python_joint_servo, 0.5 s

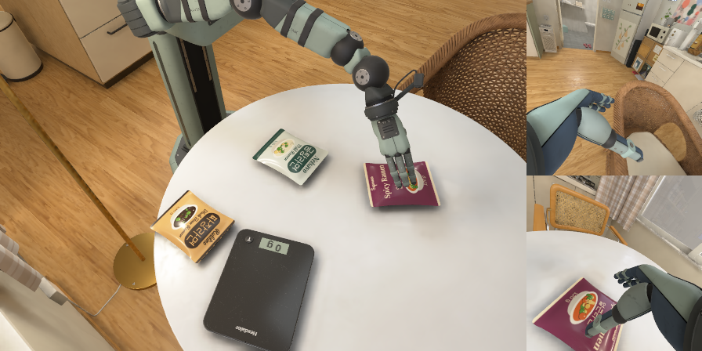R joints 110 -17 -7 46 21 -28 62, 751 -149 828, 34 18 -92, 60 -80 6, 81, tips 13 -10 103, 18 89 104, 3 90 105, -11 90 102. L joints 161 -8 -28 135 -4 25 97, 493 379 944, 84 -19 -51, -8 -97 23, 81, tips 13 10 103, 18 -89 104, 3 -89 105, -11 -90 102. Torso joints 573. Camera 846 -689 1449, -41 44 -80, 79 61 -7
right.servo_j([1.926, -0.296, -0.122, 0.808, 0.361, -0.485, 1.079])
right.gripper.move(0.081)
right.move_thumb(0.013, -0.010, 0.103)
right.move_index(0.018, 0.089, 0.104)
right.move_middle(0.003, 0.090, 0.105)
right.move_ring(-0.011, 0.090, 0.102)
left.servo_j([2.805, -0.140, -0.496, 2.353, -0.070, 0.444, 1.686])
left.gripper.move(0.081)
left.move_thumb(0.013, 0.010, 0.103)
left.move_index(0.018, -0.089, 0.104)
left.move_middle(0.003, -0.089, 0.105)
left.move_ring(-0.011, -0.090, 0.102)
torso.move(0.573)

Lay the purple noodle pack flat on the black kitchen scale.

right.servo_j([1.875, -0.318, -0.146, 0.695, 0.376, -0.554, 1.077])
left.servo_j([2.806, -0.140, -0.496, 2.353, -0.071, 0.445, 1.685])
